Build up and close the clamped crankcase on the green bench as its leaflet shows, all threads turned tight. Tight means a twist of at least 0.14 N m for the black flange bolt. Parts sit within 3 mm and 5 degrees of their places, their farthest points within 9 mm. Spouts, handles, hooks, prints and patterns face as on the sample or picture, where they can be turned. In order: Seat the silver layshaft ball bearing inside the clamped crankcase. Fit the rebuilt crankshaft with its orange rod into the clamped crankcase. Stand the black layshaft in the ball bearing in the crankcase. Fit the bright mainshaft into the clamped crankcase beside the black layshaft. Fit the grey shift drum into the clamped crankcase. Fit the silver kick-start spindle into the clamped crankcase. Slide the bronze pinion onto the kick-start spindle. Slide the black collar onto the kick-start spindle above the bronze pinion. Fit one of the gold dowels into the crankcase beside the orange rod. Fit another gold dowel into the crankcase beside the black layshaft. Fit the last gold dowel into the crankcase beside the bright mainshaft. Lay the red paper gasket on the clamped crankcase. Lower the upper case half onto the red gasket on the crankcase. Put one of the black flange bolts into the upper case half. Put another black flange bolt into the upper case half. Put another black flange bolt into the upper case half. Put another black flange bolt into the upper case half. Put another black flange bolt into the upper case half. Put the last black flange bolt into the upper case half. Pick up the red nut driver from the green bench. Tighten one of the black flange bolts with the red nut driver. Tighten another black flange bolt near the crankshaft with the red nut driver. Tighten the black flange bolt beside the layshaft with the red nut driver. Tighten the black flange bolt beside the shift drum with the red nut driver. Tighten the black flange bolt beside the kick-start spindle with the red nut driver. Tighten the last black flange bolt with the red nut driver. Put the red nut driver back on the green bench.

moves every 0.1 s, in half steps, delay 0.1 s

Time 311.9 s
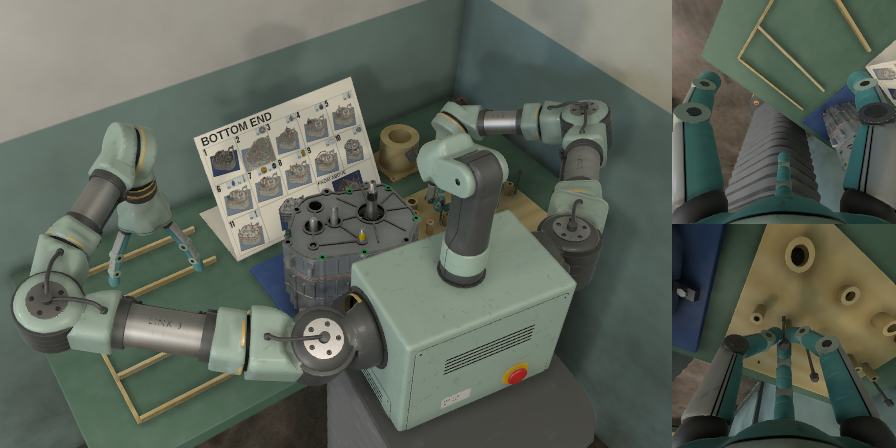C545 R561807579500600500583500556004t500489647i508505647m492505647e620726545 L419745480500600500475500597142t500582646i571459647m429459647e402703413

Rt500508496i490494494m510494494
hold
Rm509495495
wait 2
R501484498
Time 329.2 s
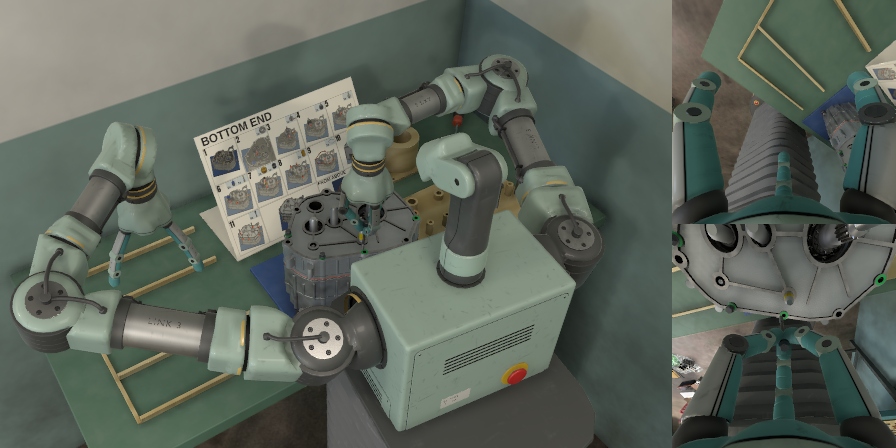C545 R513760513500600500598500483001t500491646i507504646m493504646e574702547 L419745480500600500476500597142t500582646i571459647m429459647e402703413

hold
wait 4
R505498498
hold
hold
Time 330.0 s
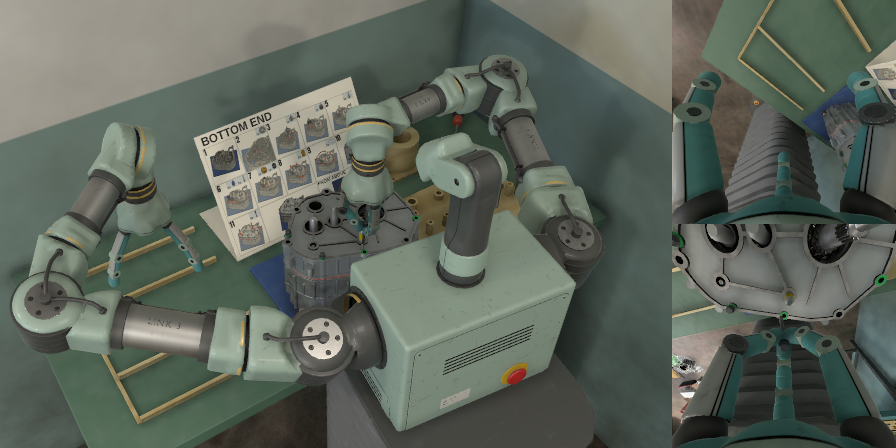C545 R513760513500600500598500483001t500491646i507504646m493504646e574702547 L418746480500600500475500597142t500582646i571459647m429459647e402703413

Ri491495494m508494495
hold
hold
R503500499502500494500
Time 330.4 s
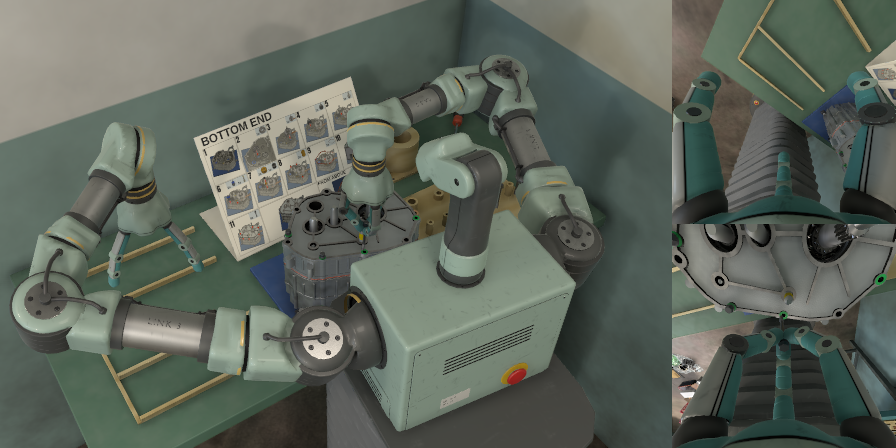C545 R513760513500600500598500483001t500491646i507504646m492504646e574702547 L418745480500600500475500597142t500582646i571459647m429459647e402703413

R503504499504500489500
R501508498504500489500
R501512498503500491500
R503514499
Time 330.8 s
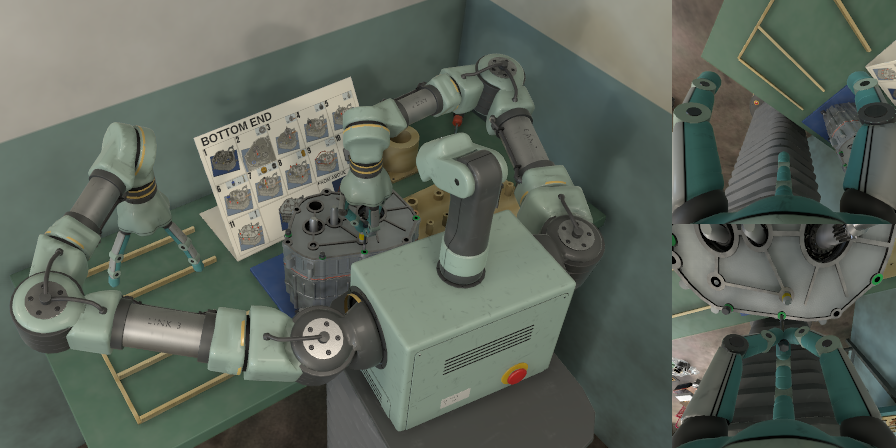C545 R513760513504600501598496483001t500491646i507504646m492504646e572701546 L418745480500600500475500597142t500582646i571459647m429459647e402703413

R503512499
R504508499
Ri495497498m506497497
Ri496497498
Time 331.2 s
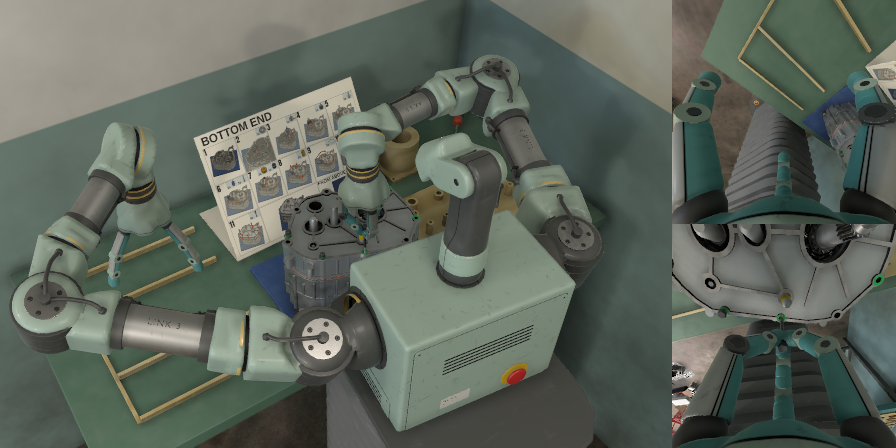C545 R513763513507600502598494482000t500493645i504502644m495502644e570702546 L418746480500600500475500597142t500582646i571459647m429459647e402703413

hold
Rt500505498i494497497m507496496
hold
R503500499t500503499i498499499m503496498
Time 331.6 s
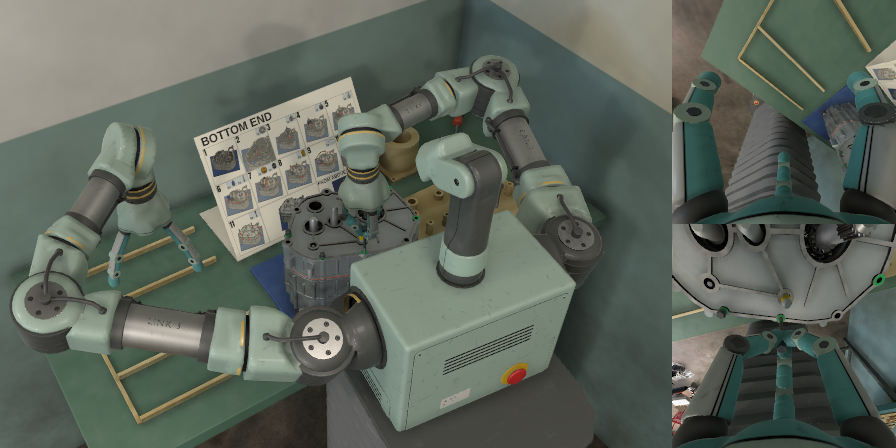C545 R513763513507600502598494482000t500493645i503501644m496504645e570702546 L418745480500600500475500597142t500582646i571459647m429459647e402703413

R503508499m503495497
R503520499t500504498
R503536499
R503546499
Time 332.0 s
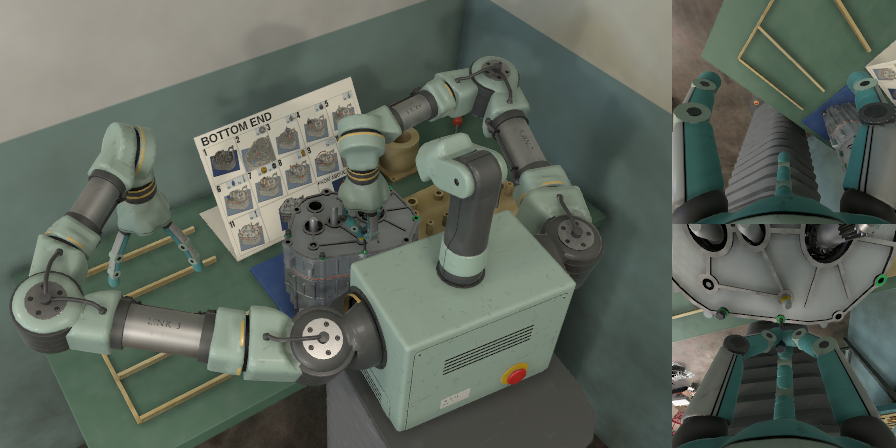C545 R513764513507600502598494482000t500491646i503502645m495505646e570703546 L418745480500600500475500597142t500582646i571459647m429459647e402703413

R503544499
R503536497m505497497
R503526497i498499499
R501520496i497498498m506496497
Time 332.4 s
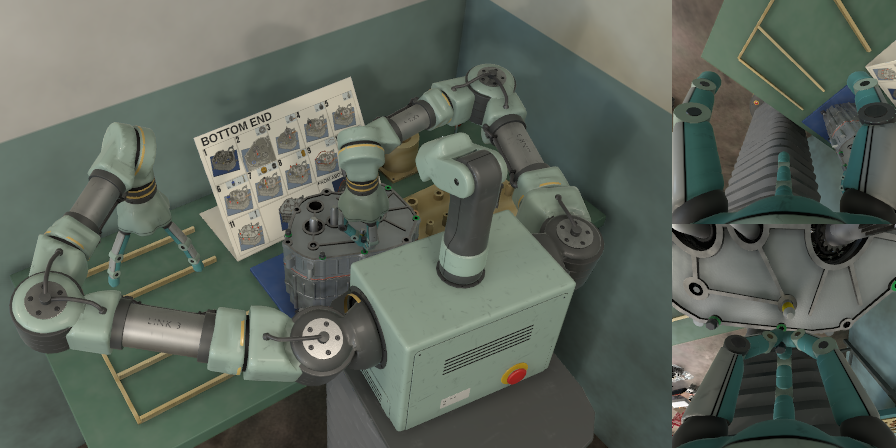C545 R513772513507600502598494482000t500493645i502501644m495504645e570708547 L418745480500600500475500597142t500582646i571459647m429459647e402703413

R501512498i497499498m505495497
Rt500504498i496498497m506494496
R501502496t500505498i494497496
Rm507492495
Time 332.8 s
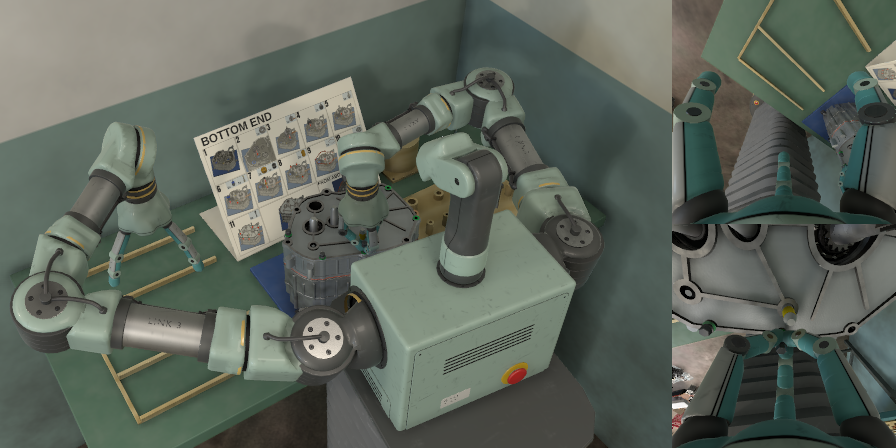C545 R513774513507600502598494482000t500493645i503502644m496505645e570709547 L419745480500600500475500597142t500582646i571459647m429459647e402703413

Rm506492495
hold
Rt500504498i496498498m504494497
R503496497t500502499i498499499m501498499
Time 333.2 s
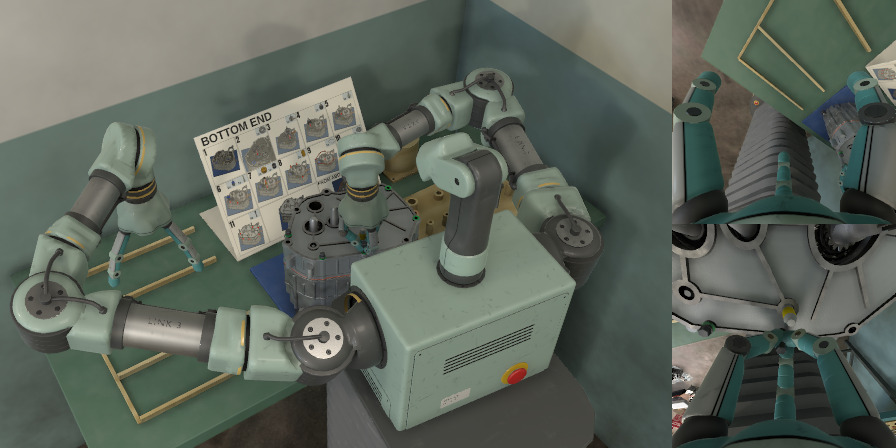C545 R513774513507600502598494482000t500493645i503501644m497505645e569710547 L418745480500600500475500597142t500582646i571459647m429459647e402703413

R503494497t500499500i501500500m499500500
Rt500498500i502501500m498501500
R503494499t500495500i505503500m494502500
R503490499t500490500i510506501m489504501
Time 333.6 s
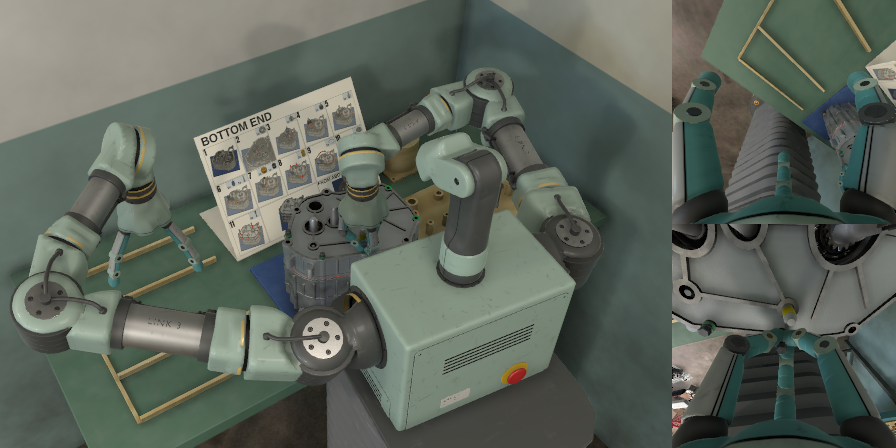C545 R513774513507600502598494482000t500491646i505502644m496506645e570709547 L418746480500600500475500597142t500582646i571459647m429459647e402703413

R503484499t500491500i511507501m487504501
R503480499t500495501i508505502m492502502
R503476497m497500501
R501476496i501501501
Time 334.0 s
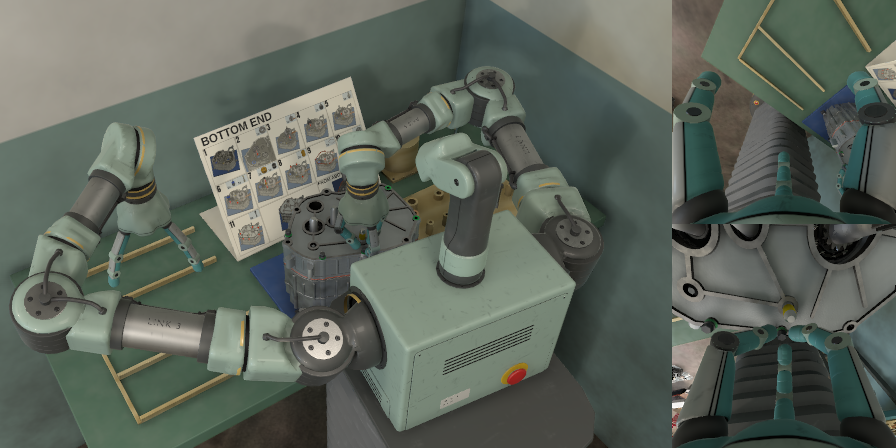C545 R513772513507600502598494482019t500482646i514508645m485510646e570708547 L418745480500600500475500597142t500582646i571459647m429459647e402703413

R501476496
hold
hold
hold
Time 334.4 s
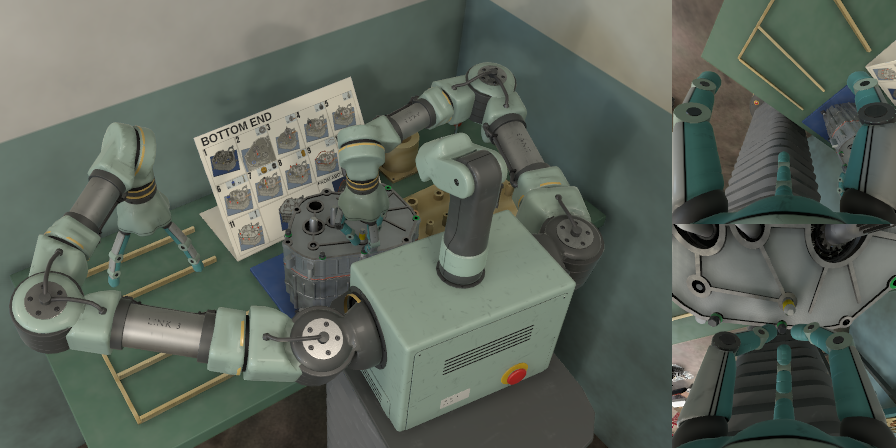C545 R513769513507600502598494482020t500482647i516509646m485509646e570706547 L418745480500600500475500597142t500582646i571459647m429459647e402703413

hold
hold
R508486503
R514476509
R534462529
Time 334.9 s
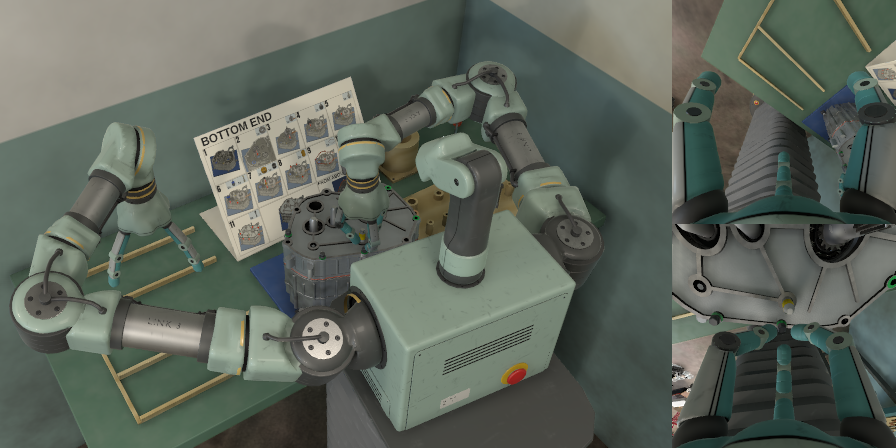C545 R513767513507600502598494482020t500482647i516509646m485509646e570705547 L418746480500600500475500597142t500582646i571459647m429459647e402703413

R554454551499500502500
R575456574
R591462590499500504500
R600478598
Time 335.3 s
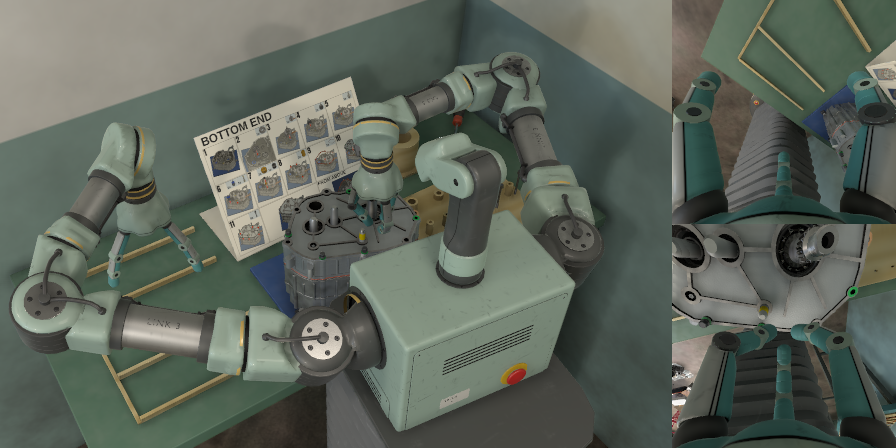C545 R521762521506600502598494482020t500482647i516509646m485509646e580701548 L418745480500600500475500597142t500582646i571459647m429459647e402703413

R605490602
R606502600499500502500
R606508600
R606516600501500503500
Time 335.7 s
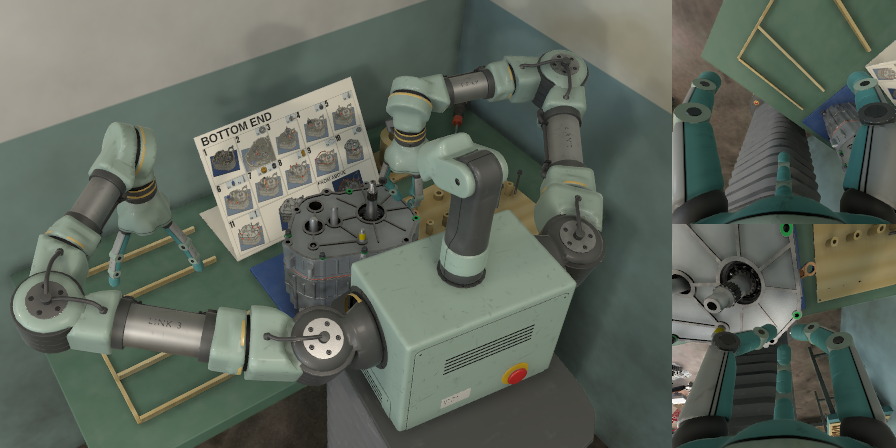C545 R538761539504600501598496483020t500482647i516509646m485509646e606700547 L419745480500600500475500597142t500582646i571459647m429459647e402703413

R608520601501500503500
R609524599
R607526598499500502500m499500500
R605530598
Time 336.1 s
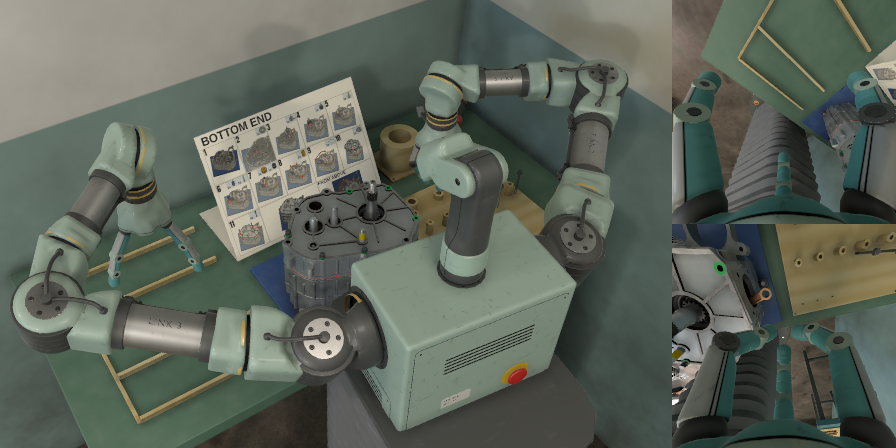C545 R553764553503600501598497483020t500482647i516509646m485509646e619702544 L419745480500600500475500597142t500582646i571459647m429459647e402703413

R604532600499500502500
R602536599
R602540599501500503500
R599546596
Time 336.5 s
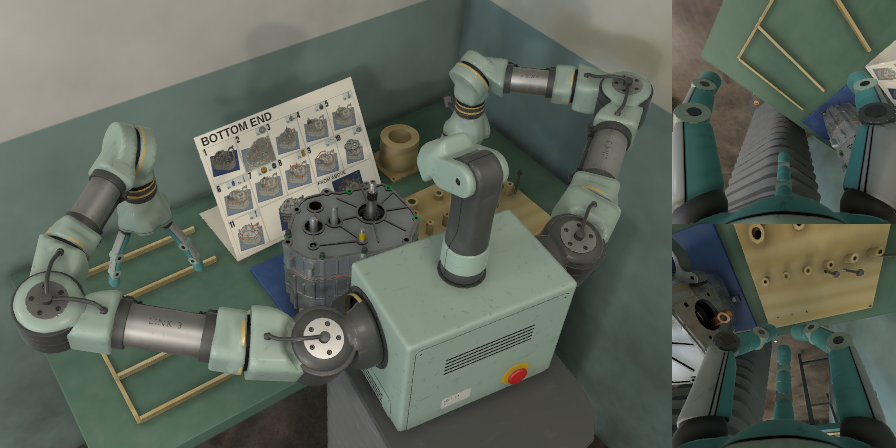C545 R568769569502600500598498483021t500482647i516509646m484509646e630706540 L419745480500600500475500597142t500582646i571459647m429459647e402703413

R596554592501500503500
R586564585
R574572572
R551576548
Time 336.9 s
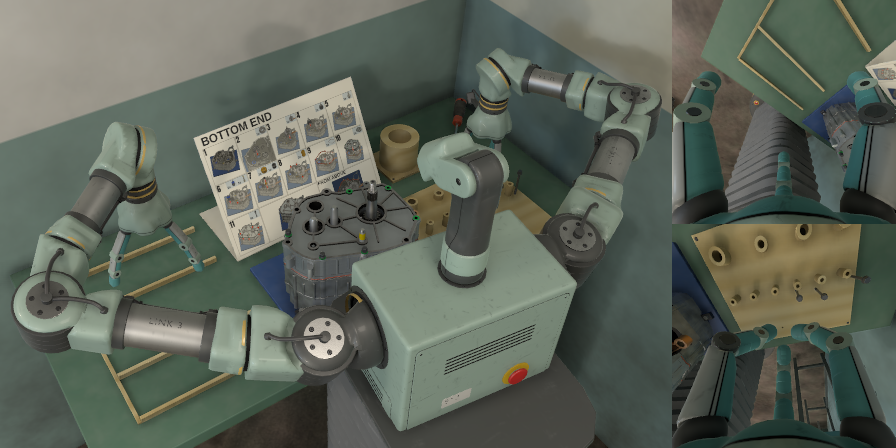C545 R582778584500600500598500482021t500482647i516509646m484509646e636711538 L419745480500600500475500597142t500582646i571459647m429459647e402703413

R527574525
R512572509
R502568501
R501560498
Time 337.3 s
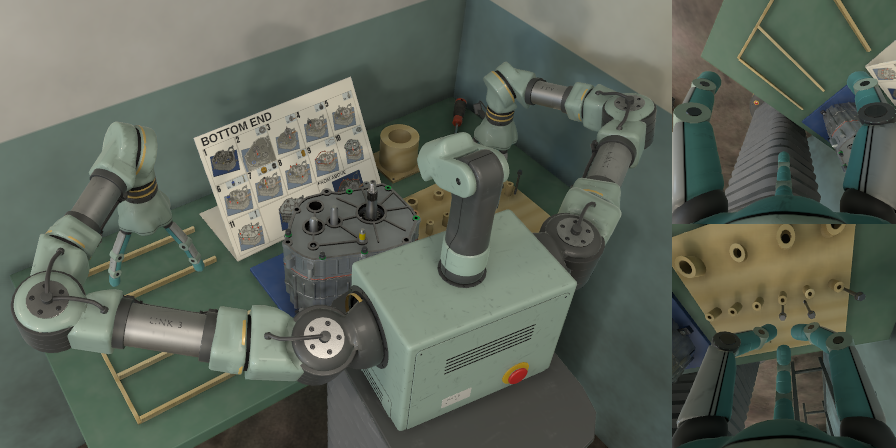C545 R587792589500600500598500482021t500482647i516509646m484509646e635718539 L419745480500600500475500597142t500582646i571459647m429459647e402703413

R501546498
R501530498
hold
R501506498
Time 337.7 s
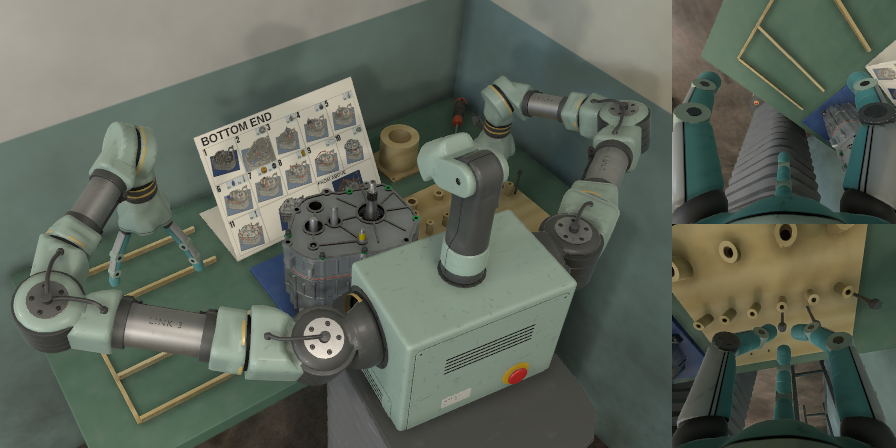C545 R587798589500600500598500483021t500482647i516509646m484509646e635721539 L419745480500600500475500597142t500582646i571459647m429459647e402703413

hold
hold
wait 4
R497496497
hold
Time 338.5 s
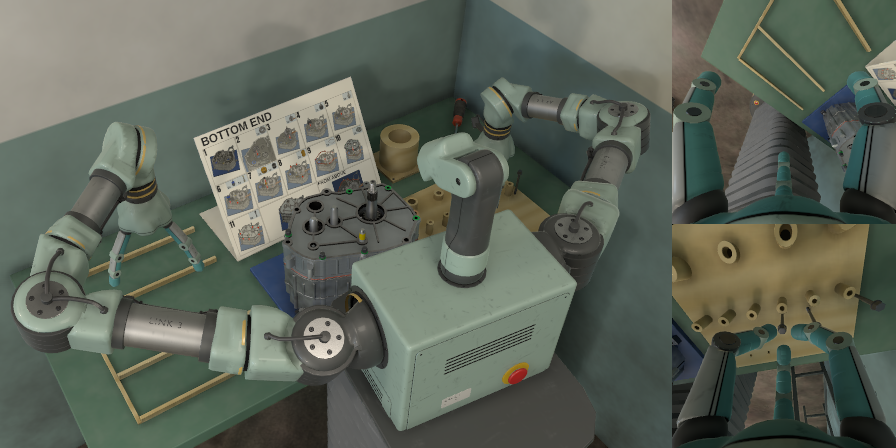C545 R587798589500600500598500482021t500482647i516509646m484509646e635722539 L419745480500600500475500597142t500582646i571459647m429459647e402703413

hold
hold
hold
R499506496
R499516496
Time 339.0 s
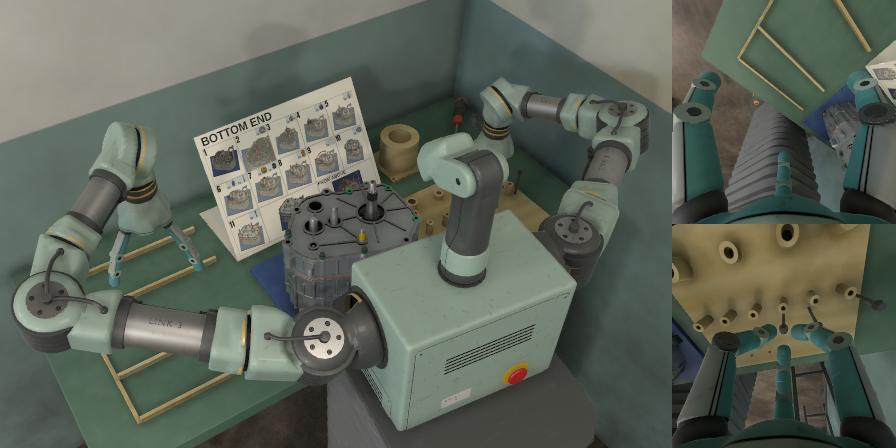C545 R587798589500600500598500482021t500482647i516509646m484509646e634721539 L419745480500600500475500597142t500582646i571459647m429459647e402703413

R498530495
R499536497
R498534499
R501528498t500504500i497498500m503498500
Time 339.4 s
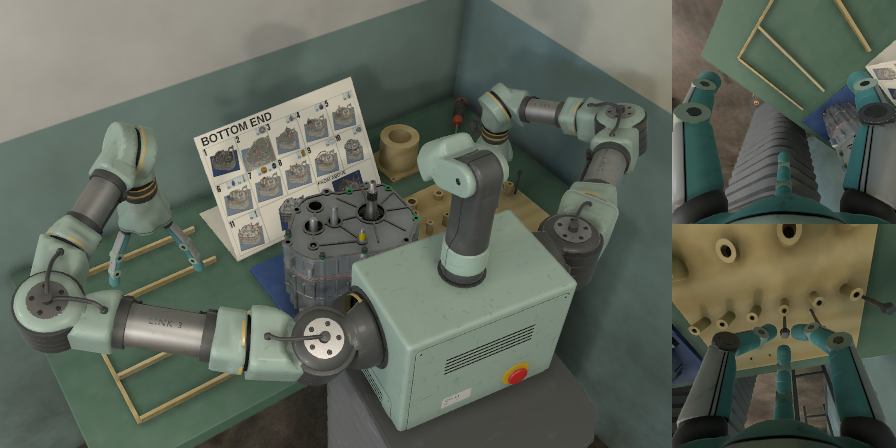C545 R586802588500600500598500483021t500482647i516509646m484509646e634723539 L419745480500600500475500597142t500582646i571459647m429459647e402703413

R500518500t500505500i496498500m504498500
R501512498t500505500i496498500m504498500
Rt500505500i496498500m504498500
Rt500505500i496498500m504498500
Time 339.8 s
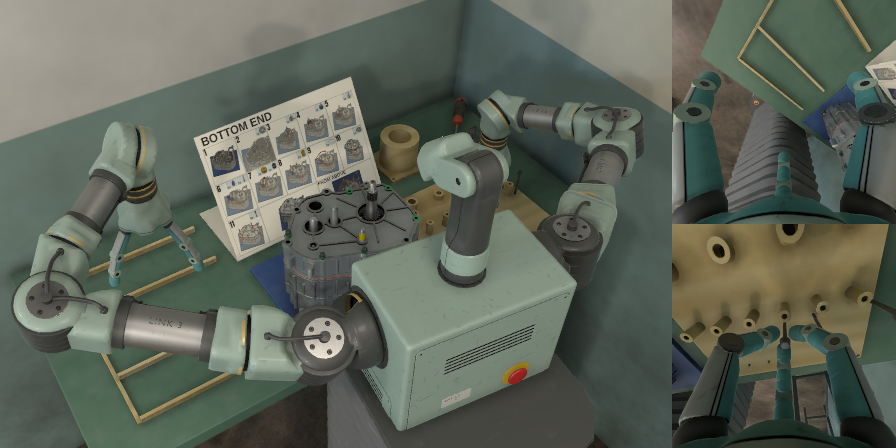C545 R586806589500600500598500482013t500486647i512507646m487507646e633725540 L419745480500600500475500597142t500582646i571459647m429459647e402703413

Rt500505500i496498500m504498500
Rt500505500i496497500m504498500
Rt500505500i496497500m504497500
Rt500502498i497498498m503498498
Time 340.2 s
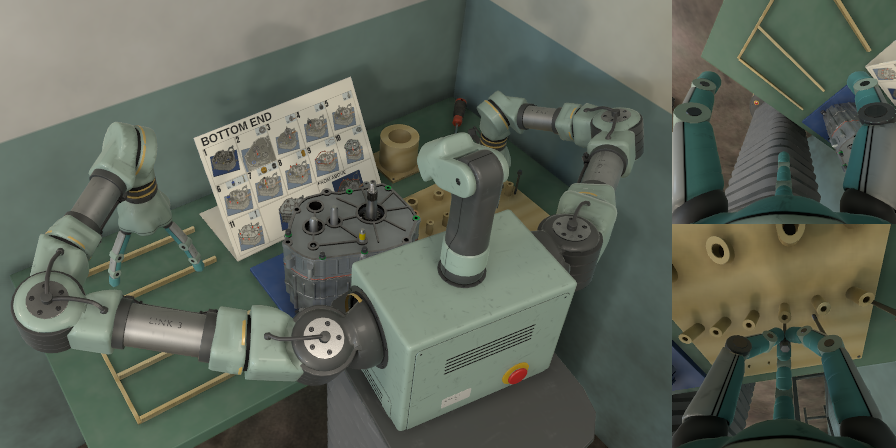C545 R586807589500600500598500482004t500492647i509505647m491506647e633726540 L419745480500600500475500597142t500582646i571459647m429459647e402703413

Rt500505496i493496495m507496495
Rt500508495i489494493m511494493
hold
Ri490495494
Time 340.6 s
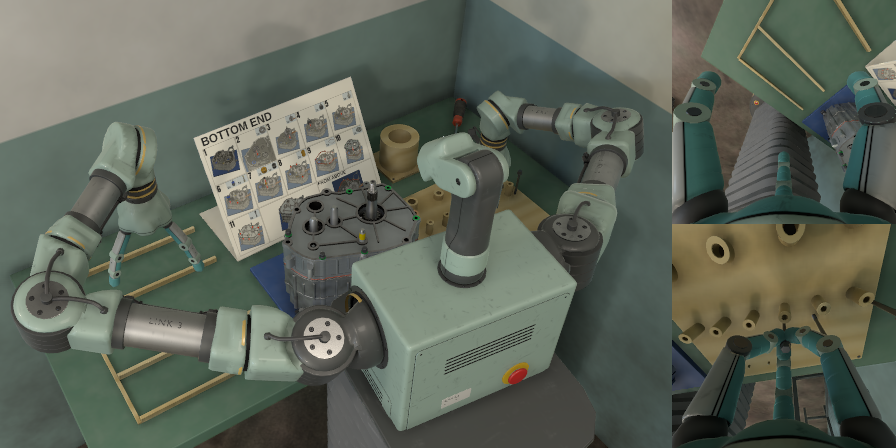C545 R586807589500600500598500482001t500493646i508504646m491505646e633726540 L419745480500600500475500597142t500582646i571459647m429459647e402703413

hold
hold
R501484498
R501468498
R501444498
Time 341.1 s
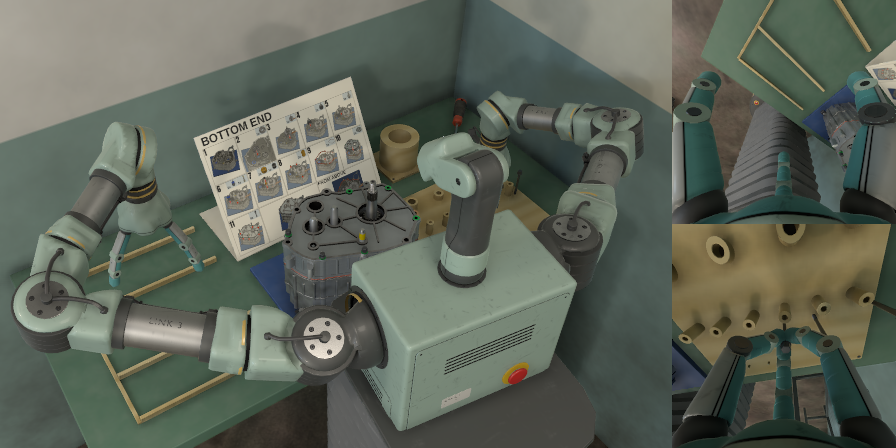C545 R586806589500600500598500482000t500494646i508504646m492505646e633725540 L419745480500600500475500597142t500582646i571459647m429459647e402703413

R501424496
R499410496
R491404495
R463402484
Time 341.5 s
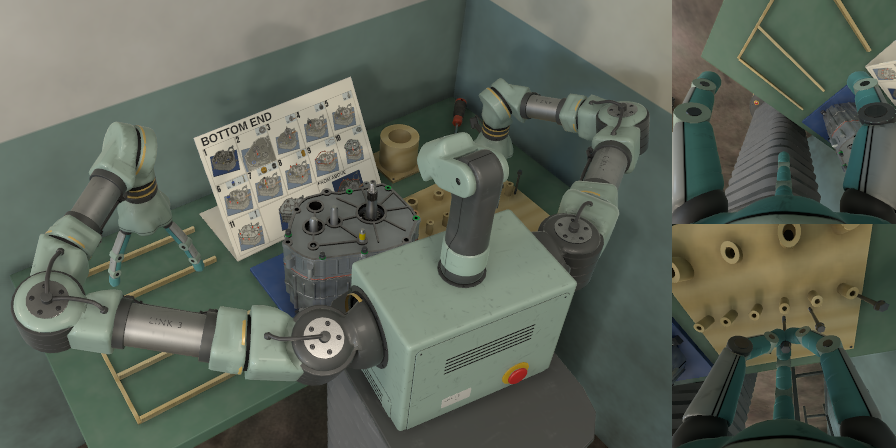C545 R586797589500600501598500482000t500494646i508504646m492505646e635721539 L419745480500600500475500597142t500582646i571459647m429459647e402703413

R430404475
R400412466
R385418460
R375426457
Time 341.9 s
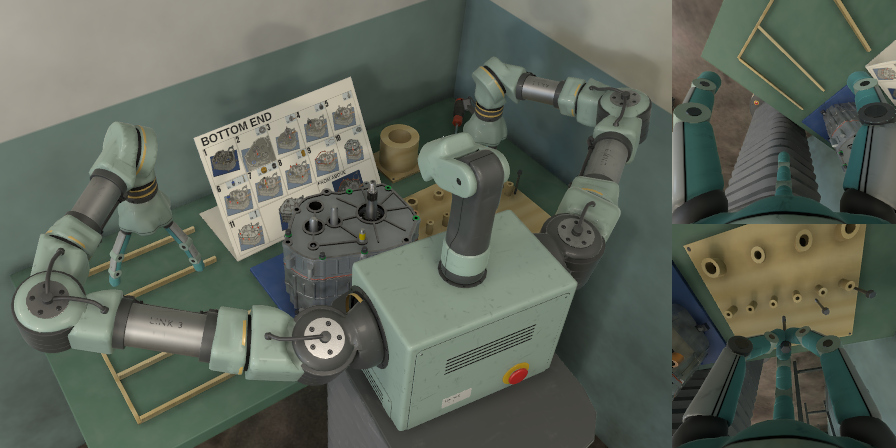C545 R578782586500600500598500482000t500494646i508504646m492505646e632714540 L419745480500600500475500597142t500582646i571459647m429459647e402703413

R372430454
R371434451
R370434447499500502500
R371434445
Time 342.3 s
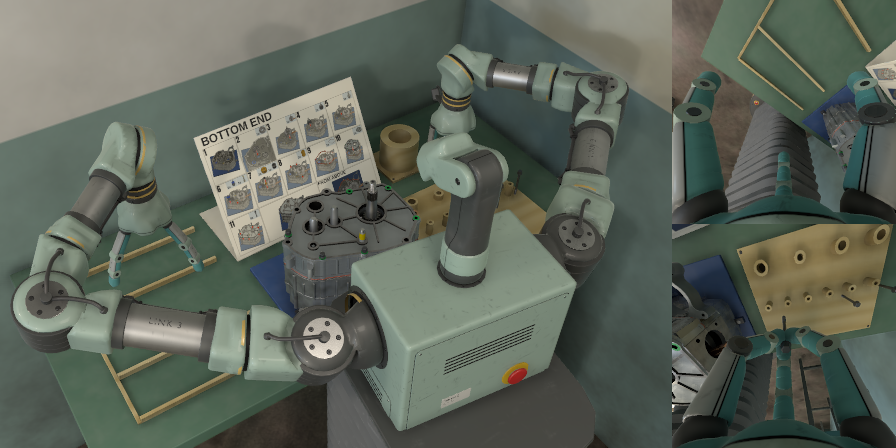C545 R558771579501600500598500483000t500494646i508504646m492505646e620708545 L419745480500600500475500597142t500582646i571459647m429459647e402703413

R372436443
R372436443
R373442441
R370448442t500506497i489496494m511495494
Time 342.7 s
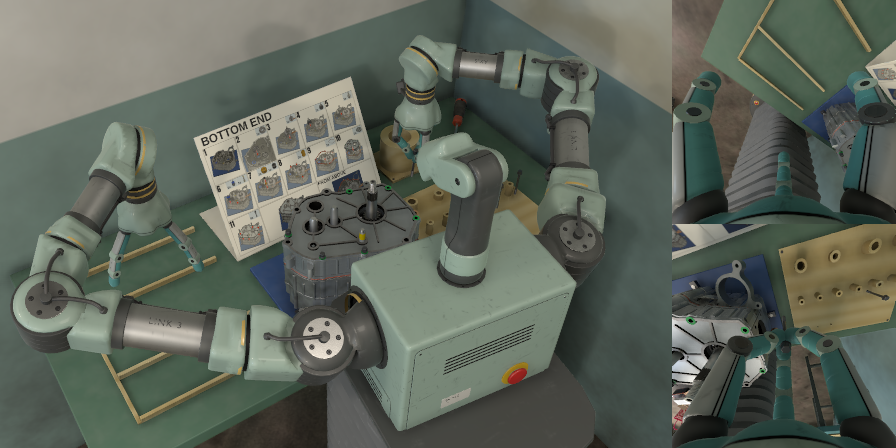C545 R538762571500600500598500483000t500494646i508504646m492505646e605702547 L419745480500600500475500597142t500582646i571459647m429459647e402703413

R369460444
R372482449
R382504455
R414520469
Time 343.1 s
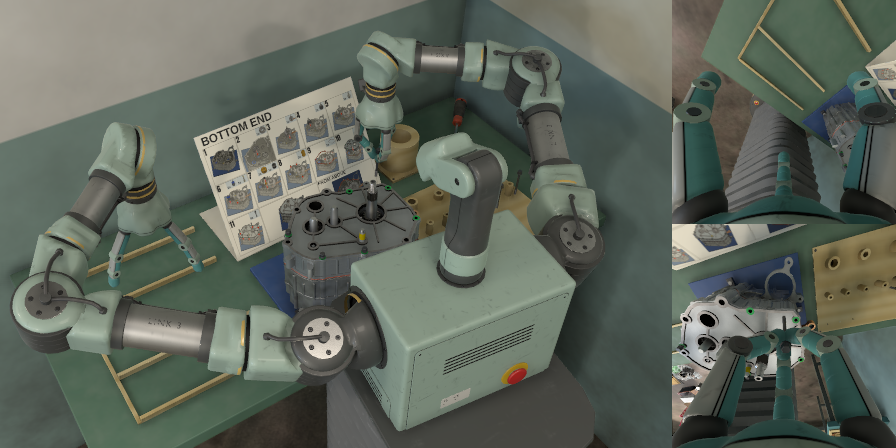C545 R515755561500600500598500483001t500494646i507505646m492505646e582698547 L418745480500600500475500597142t500582646i571459647m429459647e402703413

R449526482
R478522490
hold
hold
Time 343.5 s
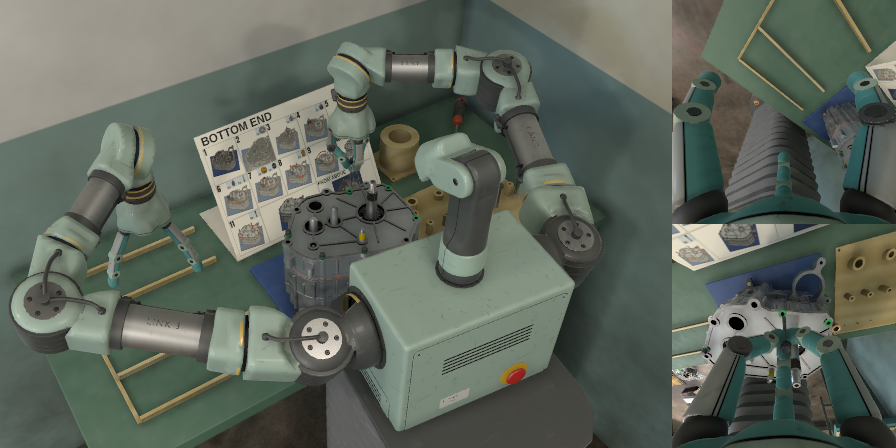C545 R506759558500600500598500483001t500494646i507505646m492505646e576700547 L418746480500600500475500597142t500582646i571459647m429459647e402703413

R501500498
hold
hold
hold
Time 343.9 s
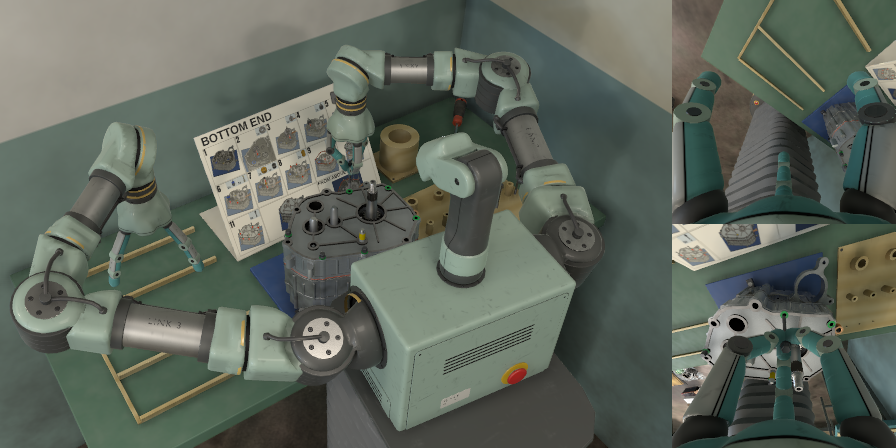C545 R505760558500600500598500483001t500494646i507505646m492505646e575701547 L419745480500600500475500597142t500582646i571459647m429459647e402703413

R504498499
hold
hold
hold
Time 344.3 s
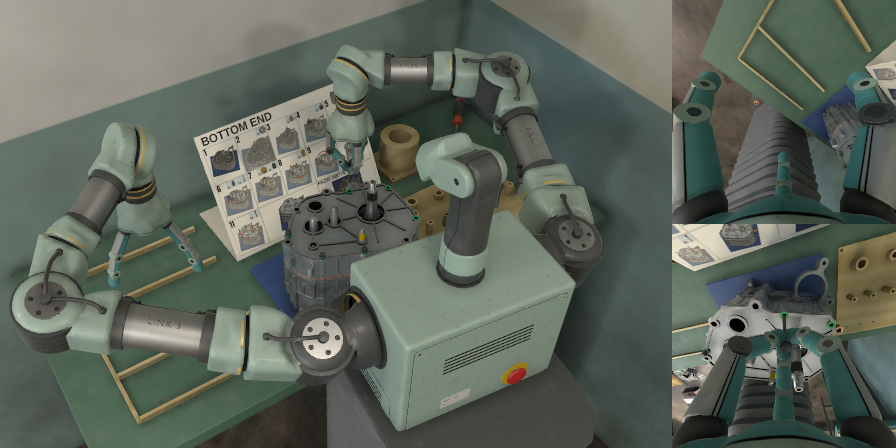C545 R505760558500600500598500483001t500494646i507505646m492505646e576701547 L418745480500600500475500597142t500582646i571459647m429459647e402703413

Rm512496494
hold
hold
R504498499
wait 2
R503502499497500497500
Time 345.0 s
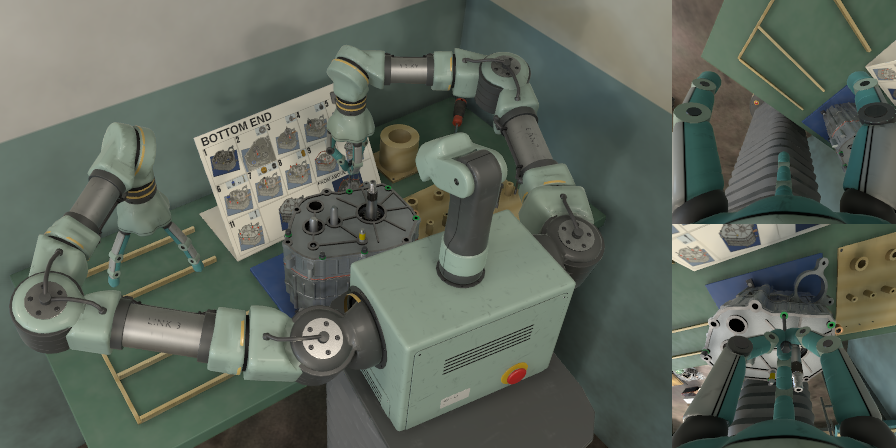C545 R505760558500600500598500483001t500494646i507505646m492505646e576701547 L418745480500600500475500597142t500582646i571459647m429459647e402703413

R500506500496500494500
R500510500495500492500
R500512500
R502512501
